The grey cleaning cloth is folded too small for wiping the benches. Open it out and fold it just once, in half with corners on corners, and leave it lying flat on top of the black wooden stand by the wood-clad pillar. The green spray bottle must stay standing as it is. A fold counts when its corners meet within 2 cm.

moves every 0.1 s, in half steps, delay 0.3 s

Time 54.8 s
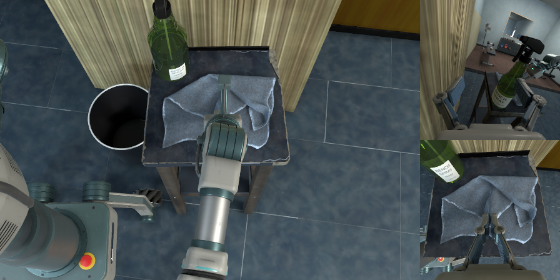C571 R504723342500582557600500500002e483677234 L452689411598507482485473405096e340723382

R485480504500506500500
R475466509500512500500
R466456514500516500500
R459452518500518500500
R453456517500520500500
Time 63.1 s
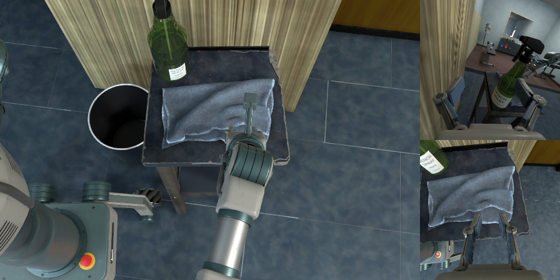C571 R515720332504582557600500492035e483671226 L452689411598507482485473405096e340723382

R500498515500536500500
R500500515500536500500
R499504517499538498500
R499504517499538498500
R499506517500538500500
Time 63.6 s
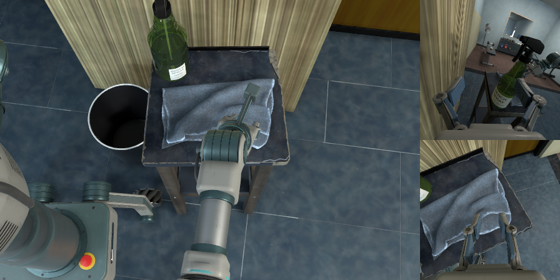C571 R516720337523582552591500459035e483664231 L452689411598507482485473405096e340723382

R500508515500538500500e495494547
R498508515500536500500
R497508513499532498500
R498512509499526498500
R497520505500516500500
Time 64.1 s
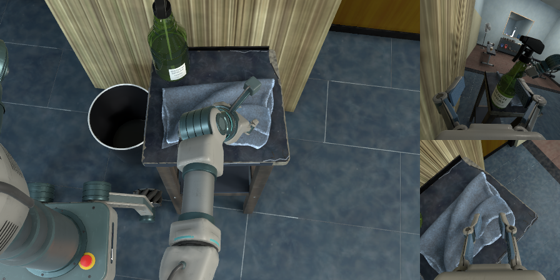C571 R516723342540582541571500430035e482661241 L452689411598507482485473405096e340723382

R498524501
R498520499
R498514499
hold
hold
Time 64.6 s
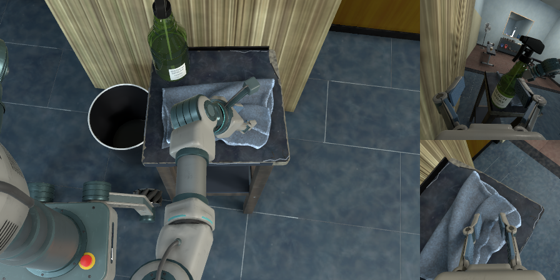C571 R516729344546582534559500419035e481663248 L452689411598507482485473405096e340723382

R499496496500500500497
R499498496500500500490
hold
R498496499500500500497
R498496499
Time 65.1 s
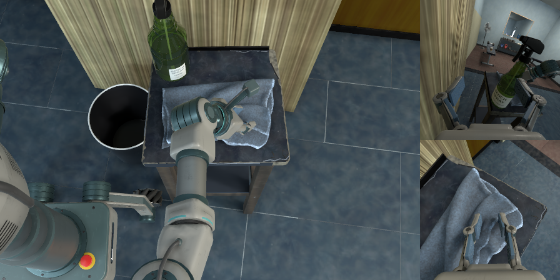C571 R516730344546582534559500420030e481664249 L452689411598507482485473405096e340723382

hold
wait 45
R498496499502500499490
hold
hold
R499496498
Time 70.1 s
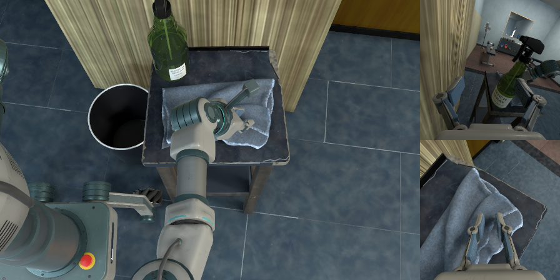C571 R516730344546582534559500420022e481665249 L452689411598507482485473405096e340723382

hold
hold
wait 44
R497496497500500500494
R497494497
hold
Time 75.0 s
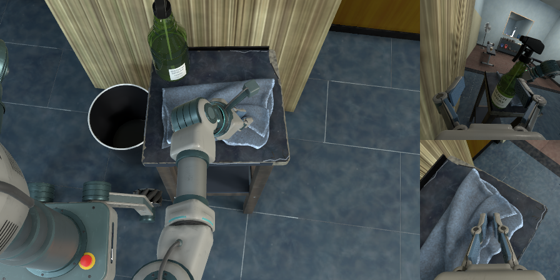C571 R516730344546582534559500420012e481665248 L452689411598507482485473405096e340723382

hold
R499496498500500500495
hold
hold
R498498499
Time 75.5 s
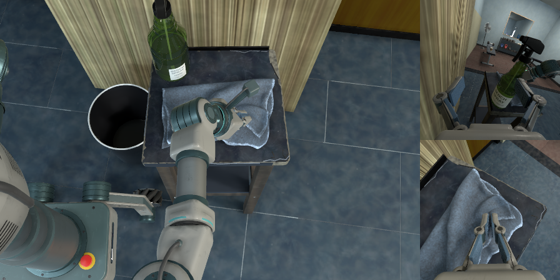C571 R516730344546582534559500420003e481664248 L452689411598507482485473405096e340723382

hold
R498494499
R499490496
R501488489
R501488481
R503490474
R503492472
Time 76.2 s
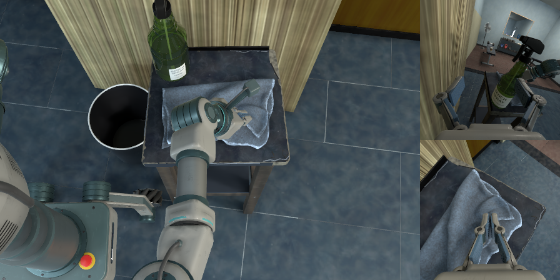C571 R516729344546582534559500420002e481664248 L452689411598507482485473405096e340723382

R501496475
R501498481
hold
R499498496
hold
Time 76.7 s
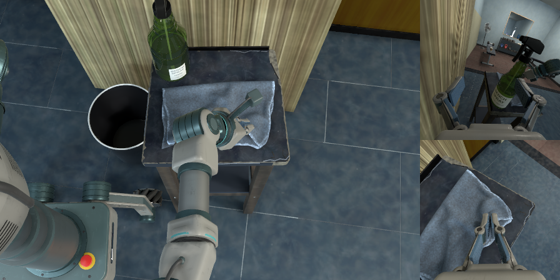C571 R517728338546582534559500420002e482663242 L452689411598507482485473405096e340723382

hold
R498498501
R499500504500500500510
R500500506499500498506
R499500504499500498513
R498490501
R495480497500500500512e499486502
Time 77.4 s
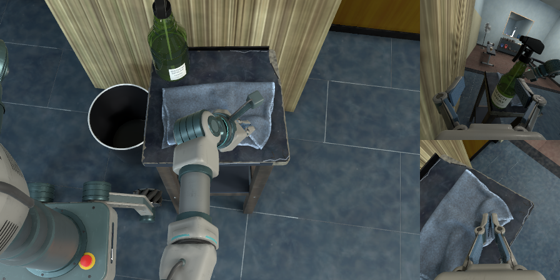C571 R517729337546582534559500420005e482663242 L452689411598507482485473405096e340723382

R483466492e499476496
R470460488500498500504e499474490
R450462483500496500500e499470482
R431470482501494502504
R416476482501492502500
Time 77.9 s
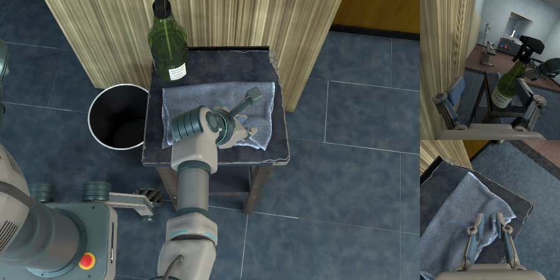C571 R516726338546582534559500420024e482661242 L452689411598507482485473405096e340723382

R410482482500490500500
R408490484500492500500
R407496488500496500504e498492509
R412502491e497492519
R419504494e497496526
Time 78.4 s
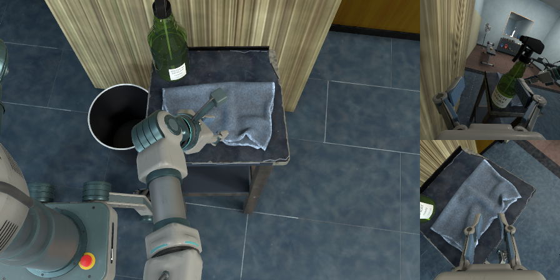C571 R495718333544582538565500424031e482654236 L452689411598506482485473405096e340723382

R439502496
R460502497
R481500497
R493498498
hold
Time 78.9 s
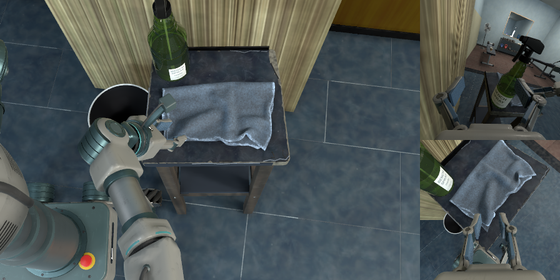C571 R477719332544581538566500425035e481652240 L452689411598507482485473405096e340723382

hold
hold
hold
R499498498
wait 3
R502512501
R505528505500500500497
